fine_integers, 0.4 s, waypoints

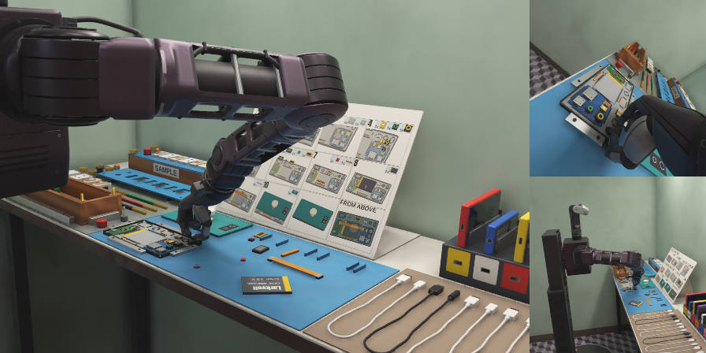R 429 41 10, 0 0 -100, 6 100 0, 6, tips 15 26 91, 15 53 92, 6 37 62, -8 35 55, -18 33 50. Base. Camera -247 -711 387, 74 63 -24, 65 -76 3
42851,4085,976,-910,-31399,72,590,1511,2632,9072,1468,5300,9181,552,3663,6180,-798,3462,5453,-1812,3299,4976,0,0,0

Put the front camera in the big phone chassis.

50477,-949,1974,1568,-31336,31,542,1510,2558,9031,1437,5330,9177,551,3665,6191,-798,3362,5553,-1775,3302,4946,4,3,6
